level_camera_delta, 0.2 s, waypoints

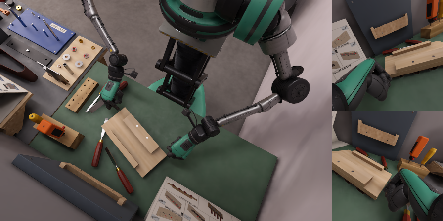R -196 864 313, 15 92 -36, -60 -21 -77, 0, tips 21 44 80, 17 47 124, 6 43 75, -10 40 66, -22 38 60. L 43 863 127, -39 92 6, 60 21 77, 0, tips 21 -44 80, 18 -46 124, 6 -44 74, -10 -40 66, -22 -39 60. Base. Camera 1732, 3 94 33, 100 -4 0

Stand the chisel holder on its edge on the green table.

R507458467507511505500t501500501i500501500m500500501r500500500l500500500 L461457485496508493500t501500501i499497501m500500500r500500500l500500500 B501500500
